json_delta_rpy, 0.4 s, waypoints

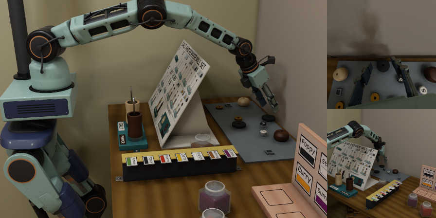R 829 30 76, 51 13 -85, 27 -96 1, 65. Base. Camera 235 -1287 599, 13 92 -36, 99 -14 -1

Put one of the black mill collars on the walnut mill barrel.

{"arm": {"position": {"x": -2.1, "y": -0.8, "z": -36.7}, "rotation": {"roll": 0.0, "pitch": -0.3, "yaw": -0.1}}}
